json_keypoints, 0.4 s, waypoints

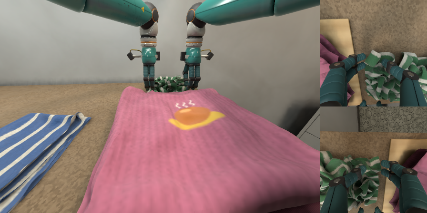R 655 -126 848, 2 0 -100, -99 -16 -2, 32, tips 0 -25 145, 12 24 147, -12 24 147. L 652 42 848, 3 0 -100, 100 0 3, 36, tips 0 27 146, 12 -26 147, -12 -26 146. Base. Head 0 29. Camera 193 0 990, 88 0 -48, 0 -100 0
{"right": {"points": [651.7, -125.3, 967.6, 680.5, -121.6, 848.2, 628.8, -129.9, 847.0], "thumb": [0.0, -25.3, 145.4], "index": [11.5, 24.2, 146.6], "middle": [-11.5, 24.2, 146.7]}, "left": {"points": [648.7, 41.6, 968.0, 680.0, 42.1, 848.9, 624.5, 41.9, 847.3], "thumb": [0.0, 26.9, 145.7], "index": [11.5, -25.7, 146.9], "middle": [-11.5, -25.9, 146.3]}, "base": [0.0, 0.0, 0.000], "head": [-0.001, 0.497]}

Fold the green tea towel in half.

{"right": {"points": [652.9, -126.0, 941.9, 683.2, -122.3, 822.8, 630.7, -130.7, 821.0], "thumb": [0.0, -25.6, 145.5], "index": [11.5, 24.9, 146.8], "middle": [-11.5, 24.9, 146.9]}, "left": {"points": [651.0, 40.4, 941.4, 683.1, 39.8, 822.5, 627.5, 41.5, 820.4], "thumb": [0.0, 27.2, 145.8], "index": [11.5, -26.0, 147.0], "middle": [-11.5, -26.0, 146.3]}, "base": [0.0, -0.1, 0.000], "head": [0.001, 0.499]}
